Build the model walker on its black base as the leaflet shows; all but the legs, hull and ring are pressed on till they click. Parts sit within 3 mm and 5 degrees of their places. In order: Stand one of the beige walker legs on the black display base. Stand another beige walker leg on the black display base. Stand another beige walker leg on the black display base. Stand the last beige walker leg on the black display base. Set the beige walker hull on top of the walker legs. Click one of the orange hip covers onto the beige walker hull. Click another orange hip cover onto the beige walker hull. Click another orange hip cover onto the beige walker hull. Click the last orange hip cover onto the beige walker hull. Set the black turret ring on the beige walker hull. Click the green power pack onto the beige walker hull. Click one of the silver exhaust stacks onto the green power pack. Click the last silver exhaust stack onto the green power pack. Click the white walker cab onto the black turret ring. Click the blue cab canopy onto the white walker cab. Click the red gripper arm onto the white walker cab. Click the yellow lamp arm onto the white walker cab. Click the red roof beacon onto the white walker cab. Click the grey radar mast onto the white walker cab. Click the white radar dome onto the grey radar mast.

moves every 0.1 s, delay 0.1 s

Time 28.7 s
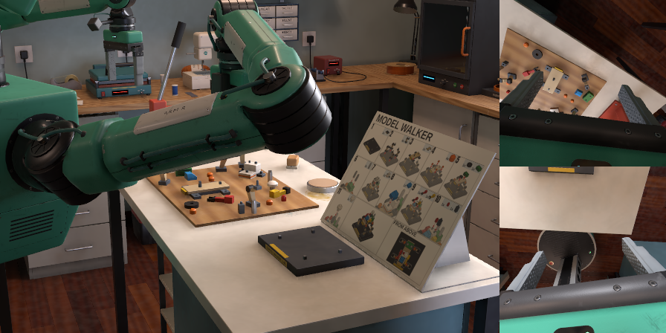C517 R494582575500600500557500418110e510551486 L421577702500600500432500573110e329537709

B504503471
B506505457
B507506446
B508506437
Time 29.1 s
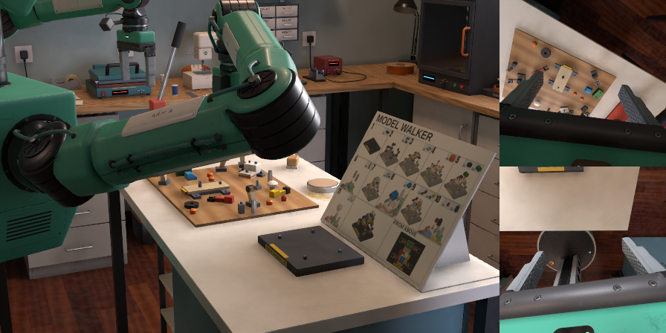C517 R495582565500600500549500413110e501551473 L435577699501600500439500579110e347537715

R498499499 B509506430
B509507426
B509507426
B509507428
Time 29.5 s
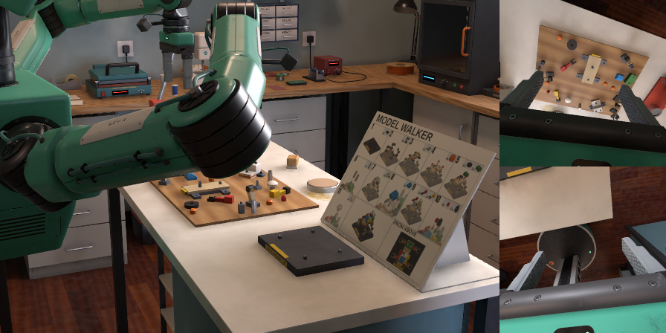C517 R494582543500600500529500404110e480551451 L463577687500600500457500590110e381537721

B509506435
B508506442
B506505454
B504503466
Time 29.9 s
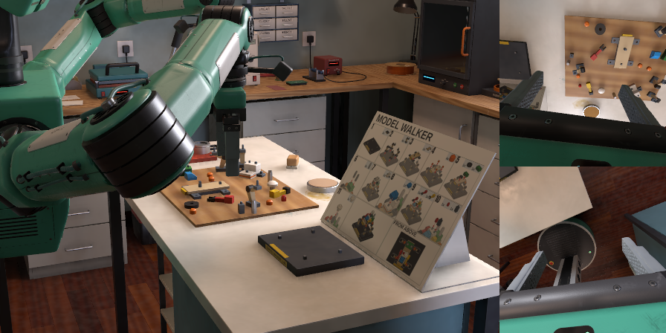C517 R489582525500600501511501401110e460551438 L485577671500600500474500597110e409537721

B502502481
hold
hold
hold
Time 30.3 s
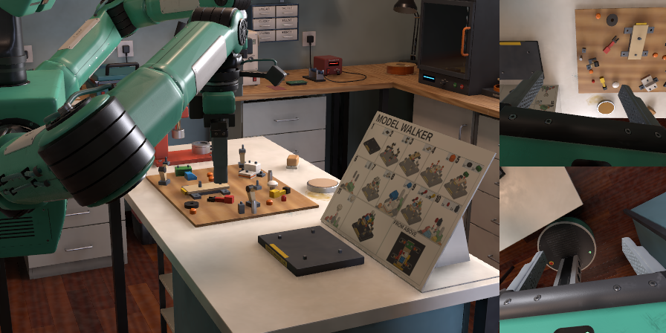C517 R487582520500600501506500400110e456551436 L490577667500600500479500598110e415537720

hold
hold
hold
hold
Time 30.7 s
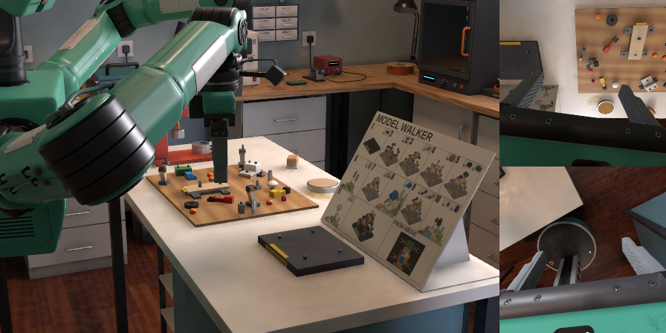C517 R487582521500600500506500400110e456550436 L490577667500600500479500598110e415537720

L498491504500500500460
L498483510500500500460
L497480521500500500460
L495484533500501500500
